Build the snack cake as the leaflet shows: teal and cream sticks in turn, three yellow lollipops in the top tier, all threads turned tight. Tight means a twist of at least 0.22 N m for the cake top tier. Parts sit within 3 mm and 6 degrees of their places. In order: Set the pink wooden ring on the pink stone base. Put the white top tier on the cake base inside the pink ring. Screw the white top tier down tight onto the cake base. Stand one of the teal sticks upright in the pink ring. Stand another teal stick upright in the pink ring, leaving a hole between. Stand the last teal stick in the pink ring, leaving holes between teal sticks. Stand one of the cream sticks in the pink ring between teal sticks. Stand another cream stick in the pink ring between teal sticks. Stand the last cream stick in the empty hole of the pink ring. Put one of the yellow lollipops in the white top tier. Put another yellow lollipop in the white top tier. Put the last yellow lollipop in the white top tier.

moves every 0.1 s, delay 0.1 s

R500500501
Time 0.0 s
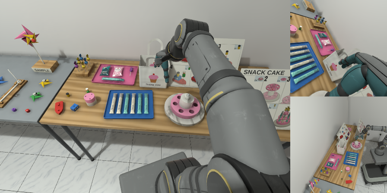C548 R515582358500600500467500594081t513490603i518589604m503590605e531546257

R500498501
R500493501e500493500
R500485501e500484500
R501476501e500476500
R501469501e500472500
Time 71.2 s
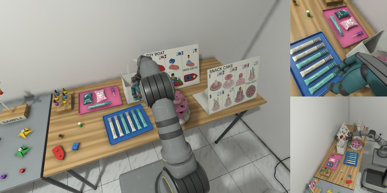C548 R488648381521582447436552556023t513521604i517557605m504557606e508568321

R472522493508460516500
R472523494508461517500
R472523493509461518500e501513510
R473524493510462519500
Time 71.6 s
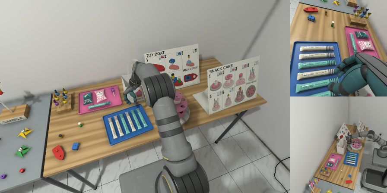C548 R479656379526590465410536524023t513521604i517557605m504557606e509571324

R473524493511462520500
R473525493512464521500
R472526493513465522500
R477533494512471519500
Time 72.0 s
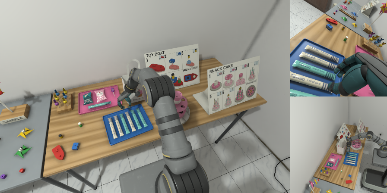C548 R470664377517597485402515486023t513521604i517557605m504557606e510576327

R484542495509479514500
R491538497506488509500
hold
hold
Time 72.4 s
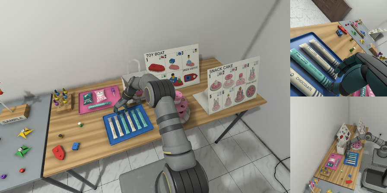C548 R463676376502600498408501461023t513521604i517557605m504557606e511584332

R500503500
R500501500
hold
R500501500
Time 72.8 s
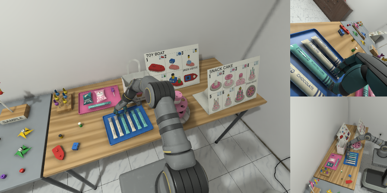C548 R463678376500600499408500460023t513521604i517557605m504557606e512585332

R499508500
R499514500500501500500
R499516500
R500515500
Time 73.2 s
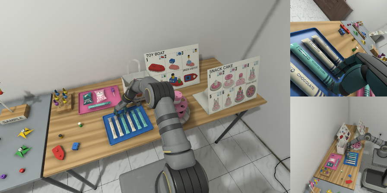C548 R463680376500600499408500460023t513521604i517557605m504557606e511587333

R500514500
R500512500
R500508500
hold
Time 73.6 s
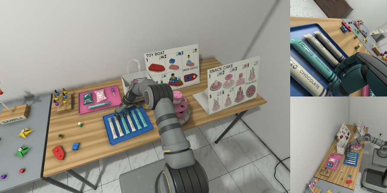C548 R462685376500600499408500461023t513521604i517557605m504557606e511590334

R501501500
Rt500504500i500496500m500495500
Rt500505500i500495500m500494500
Ri500495500m500494500
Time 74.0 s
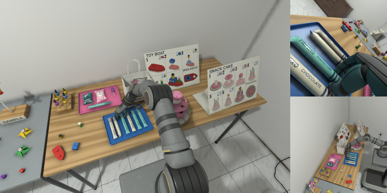C548 R462686376500600499408500461022t513522604i517557605m504556606e511591334

Rt500499500i500495500m500499500
Rt500503499i500498499m500498499
Rt500505499i500498499
Rt501507499m500498499
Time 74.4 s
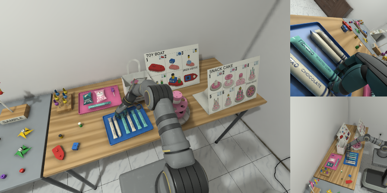C548 R462686376500600499408500461017t513523605i517552606m504553606e511591334

hold
Rt500505499i500497499
hold
hold
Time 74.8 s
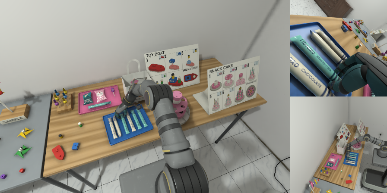C548 R462686376500600499408500461016t513524605i517553605m504553606e511591334

R500485500
R502471500501501499500
R509458502505504497500
R518453504510509495500
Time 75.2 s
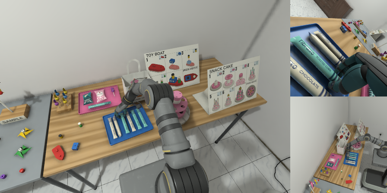C548 R462683376500600500408500461016t513524605i518553605m504553606e511588333

R531451507518515492500e509437466
R541451509524519489500
R548452511529522488500
R551453511532523488500
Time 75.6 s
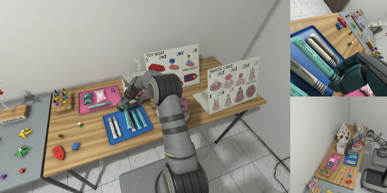C548 R470668378508598515404512474016t513524605i518553605m504553606e514570324

R551454512534524488500
R551454512534524488500
R551454513535524489500
R551454514535523490500
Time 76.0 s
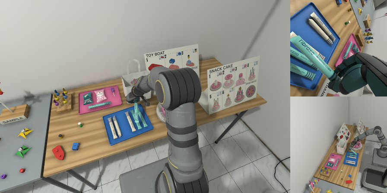C548 R487653383528585544404528508016t513524605i518553605m504553606e518554307

R552455514535523490500
R552455515534523489500
R551456515534524488500
R551456516534524488500
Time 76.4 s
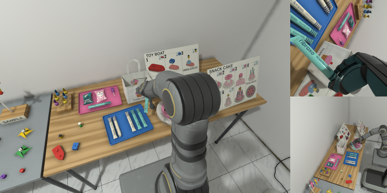C548 R504637389550560562414528542016t513524605i518553605m504553606e520547295

R551456517533524487500
R551456518533524486500
R550459518532525485500
R547468517530524485500
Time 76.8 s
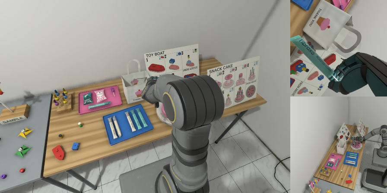C548 R521622394573528562432517571016t513524605i518553605m504553606e520547293

R534495513522517488500
R518525508513510492500
R507548505
R501555503
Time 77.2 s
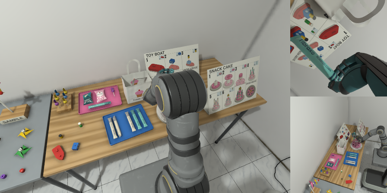C548 R534617397587502549451504587016t513524605i518553605m504553606e516551303

R500542501
R500525500
hold
hold
